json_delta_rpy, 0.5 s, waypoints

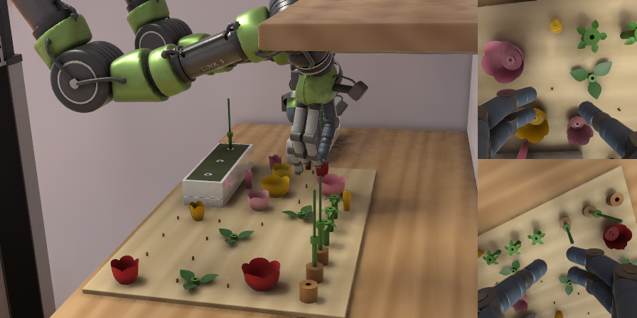R 640 -155 195, -1 0 -100, -34 -94 0, 20, tips 0 -19 146, 12 18 147, -12 18 147. L 582 58 106, 1 3 -100, -18 -98 -3, 43, tips 0 31 145, 12 -30 146, -12 -30 146. Base. Camera 797 -1203 546, -25 91 -32, 97 25 -4

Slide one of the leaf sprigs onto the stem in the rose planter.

{"right": {"position": {"x": 12.2, "y": -27.4, "z": -3.9}, "rotation": {"roll": -0.2, "pitch": -0.1, "yaw": 0.0}, "thumb": {"thumb_x": 0.0, "thumb_y": 0.9, "thumb_z": -0.2}, "index": {"index_x": 0.0, "index_y": -0.1, "index_z": 0.1}, "middle": {"middle_x": 0.0, "middle_y": -0.1, "middle_z": 0.0}}, "left": {"position": {"x": 10.0, "y": -48.4, "z": -51.2}, "rotation": {"roll": 0.2, "pitch": -0.2, "yaw": -9.3}, "thumb": {"thumb_x": 0.0, "thumb_y": -0.6, "thumb_z": 0.7}, "index": {"index_x": 0.0, "index_y": 0.5, "index_z": 0.7}, "middle": {"middle_x": 0.0, "middle_y": 0.5, "middle_z": 0.7}}, "base": {"forward": -0.1, "left": 0.1, "turn_left": 0.0}}
